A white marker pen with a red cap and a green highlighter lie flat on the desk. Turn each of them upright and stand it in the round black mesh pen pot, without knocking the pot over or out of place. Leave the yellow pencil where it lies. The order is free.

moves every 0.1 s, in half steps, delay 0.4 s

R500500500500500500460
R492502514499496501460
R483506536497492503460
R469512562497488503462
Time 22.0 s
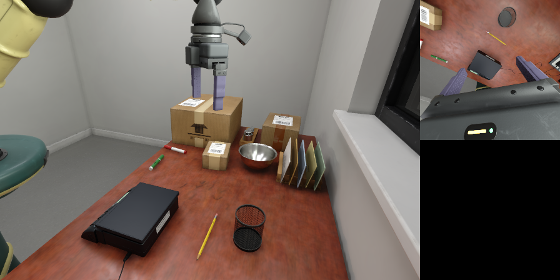C524 R502534381499600499542500409110e423477378

R460520580494486503500
R453526590494484503500
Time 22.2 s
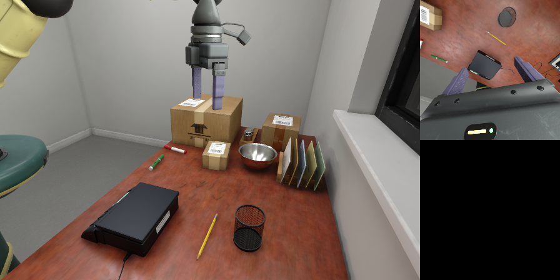C524 R502534381499600499542500409091e423478378

R453530593495482506500
R456534590495482506500
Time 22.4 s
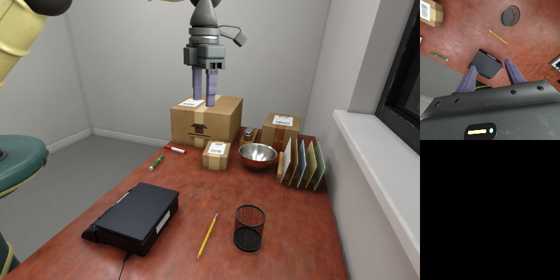C524 R499535386498600498546499411052e422477380

R457540589496484504500
R456542588496484504500
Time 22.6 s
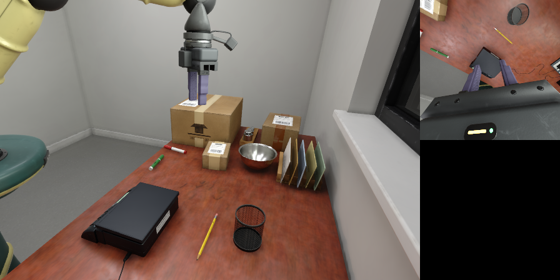C524 R494538395497600496551498414042e419474384

R456544585495484506500
R457548583495482506500
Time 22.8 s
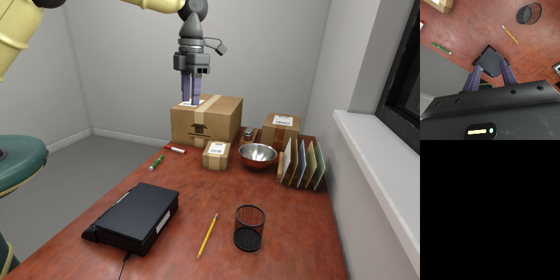C524 R489541405495600493557497418042e417472389

R459550585496482504500
R458550582496484504500
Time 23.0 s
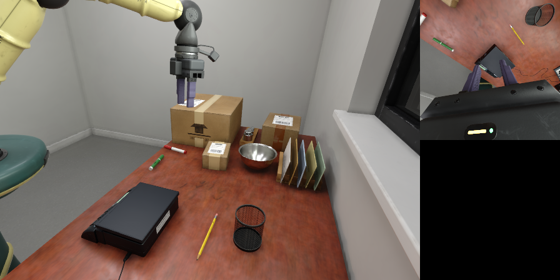C524 R485546415494599492562497421042e415472394

R458554582496484504500
R460558580495484506500
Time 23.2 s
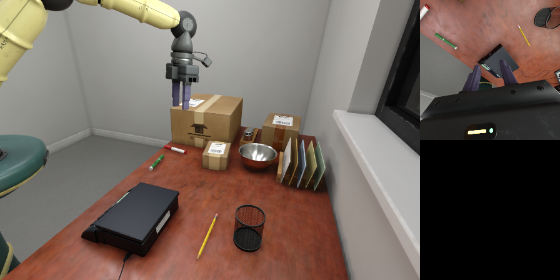C524 R480551424493599489567496425042e414473398

R461558579493482504500
R461560576494482503500
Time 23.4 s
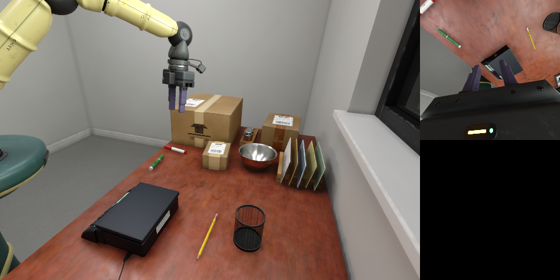C524 R475556433492599487572496430042e414474403

R460564575496484504500
R462568572496484504500
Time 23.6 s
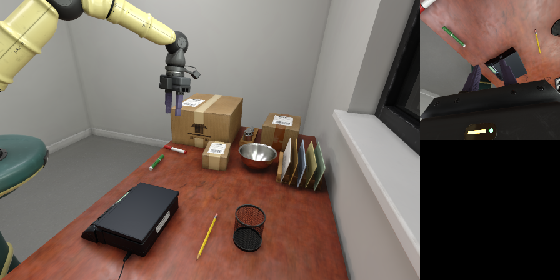C524 R471562442491598484576496435042e414477409

R464570570496482504500
R462570569496482504500
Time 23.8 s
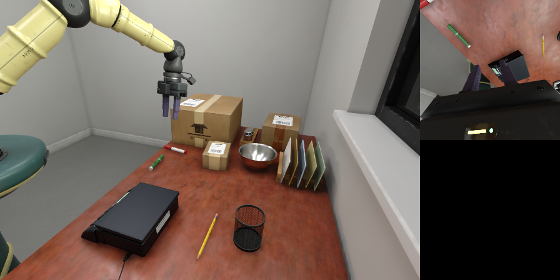C524 R467569451491598481580496440042e415481415

R462572566496484504500
R465578560496484504500
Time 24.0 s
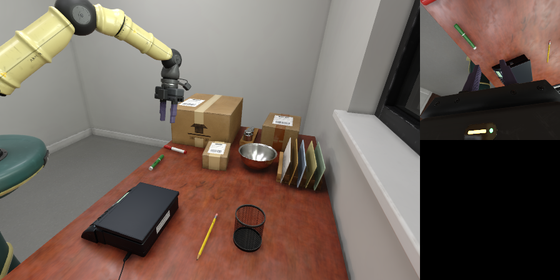C524 R462576459490597479584496445042e415485421

R466584556496484504500
R469588548494482503500
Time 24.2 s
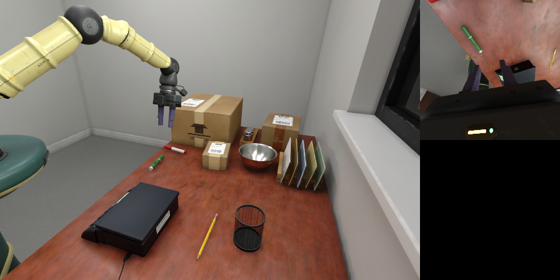C524 R458584466490597476587497451042e415491427

R471592539494482503500
R479584525496486504500
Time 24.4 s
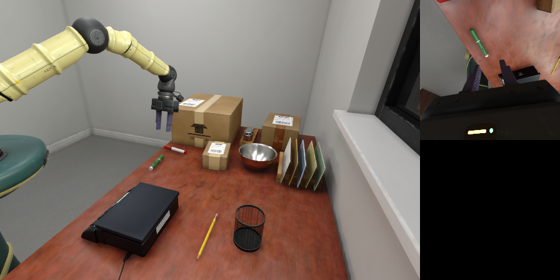C524 R454592473490596474590498456042e415497433

R489568509497488503500
R494542500499492501500
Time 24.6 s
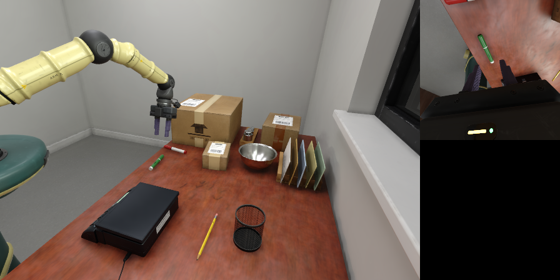C524 R451601479490595471593498462042e415505439

R497518497
hold
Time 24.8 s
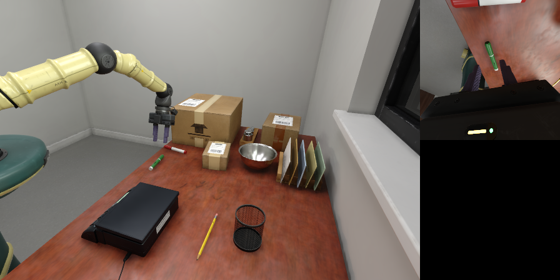C524 R448612483491594468595499469042e414514444

hold
R500498500
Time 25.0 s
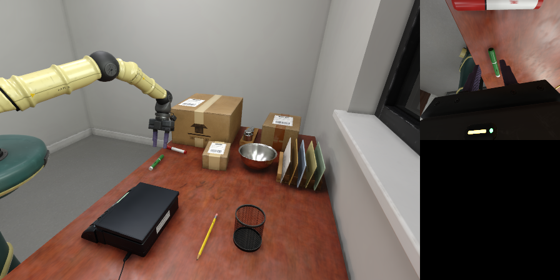C524 R447618483491594467596500472042e415521447

hold
R501500501
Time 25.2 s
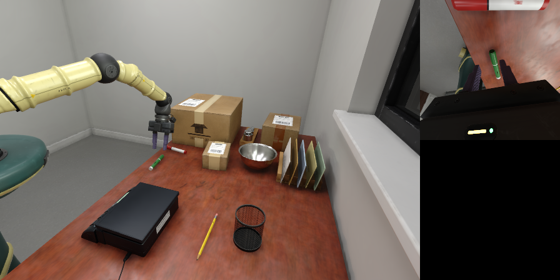C524 R447619483491594467596500473042e415522447

R510502507500498500500
R517506508
R513518501
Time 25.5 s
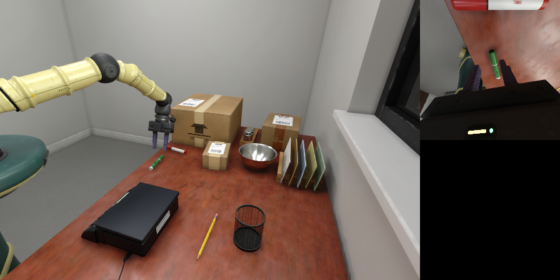C524 R447619483491594467596500473042e415522447

R504530493
R498540487
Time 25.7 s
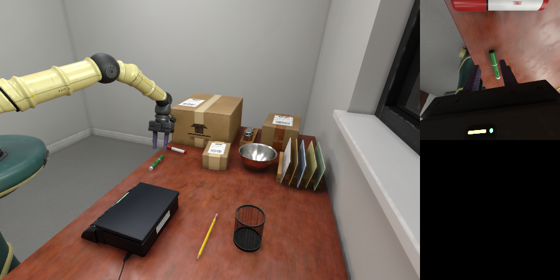C524 R447619483491594467596500473042e415522447

R497540486
R497528489
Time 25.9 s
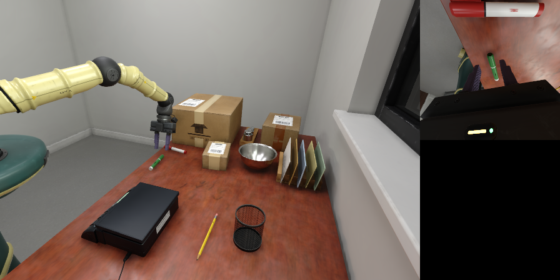C524 R449620484491594467596500474042e415525448

R497514494
hold
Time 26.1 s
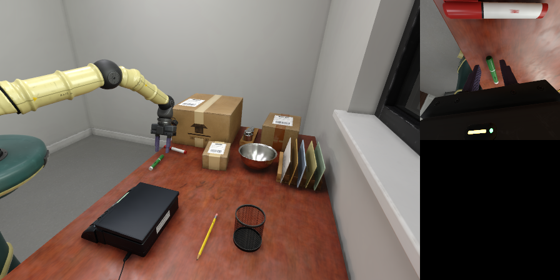C524 R449624483491594467596500474042e416527448

hold
R500498500501500501460
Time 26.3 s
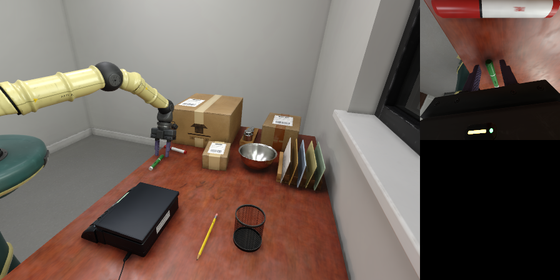C524 R449629482491594467596500474042e416529448

R500498500501500501460
R500500500500500500470
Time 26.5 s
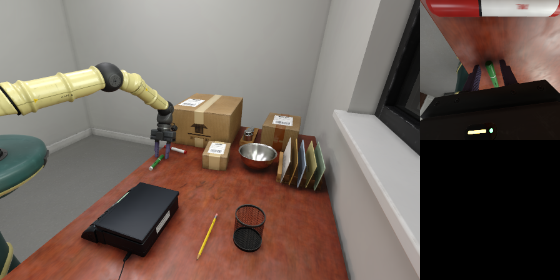C524 R449630481491594467596500474042e416530448

R500500500
hold
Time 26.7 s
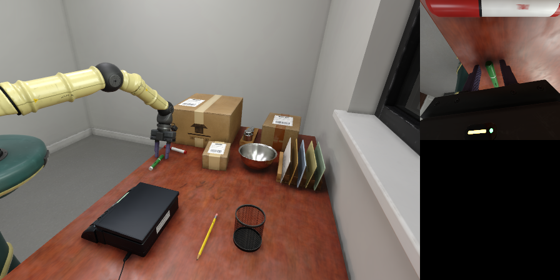C524 R449630481491594467596500474041e416530448

hold
R501472499501502499500
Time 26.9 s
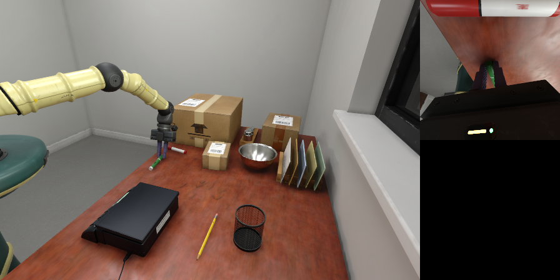C524 R449630481490594467596501474016e417530447

R503440494503504494500
R510416487510510487500
R516408477512516481500
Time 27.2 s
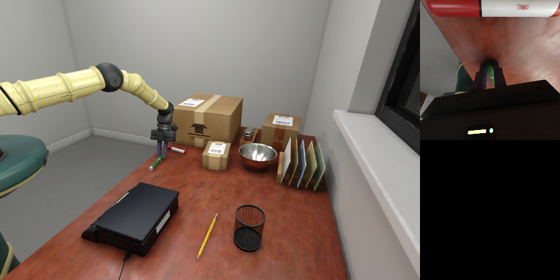C524 R449630481491594467596500474016e417530448

R524406465515520478500
R530410457516522477500
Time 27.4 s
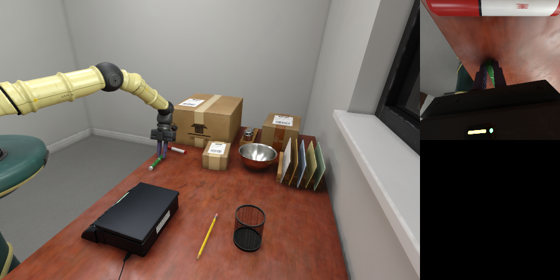C524 R449628481491594467596500473016e416528447

R535420445516522477500
R541428437516522477500
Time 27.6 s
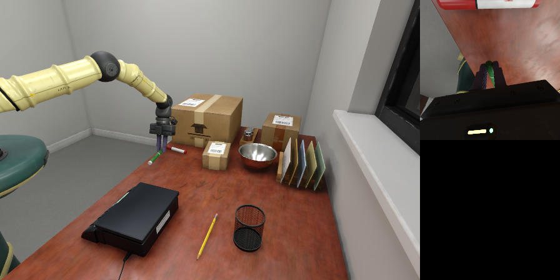C524 R450619480494595471595496470016e415517445

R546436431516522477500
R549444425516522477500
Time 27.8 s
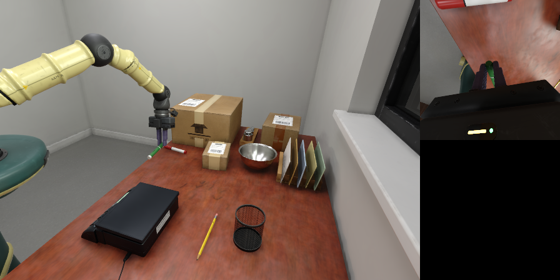C524 R452609477500597476592491463016e413505440

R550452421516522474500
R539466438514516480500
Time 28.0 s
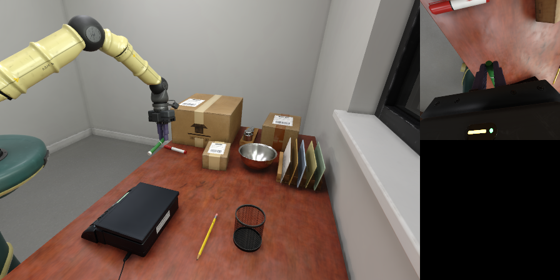C524 R456600471507598483588485455016e411493435

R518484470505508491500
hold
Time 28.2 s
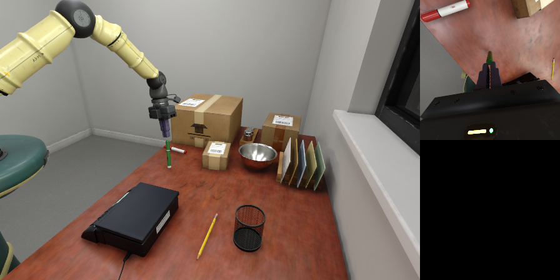C524 R461593464515598488582481446000e409485428

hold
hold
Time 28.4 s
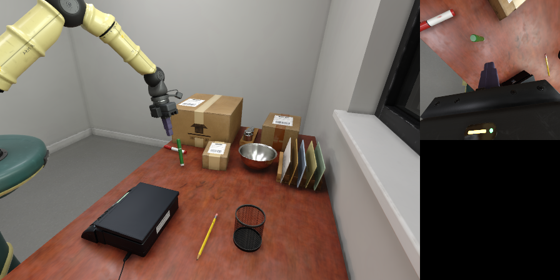C524 R466588455523597493575477438000e406479423

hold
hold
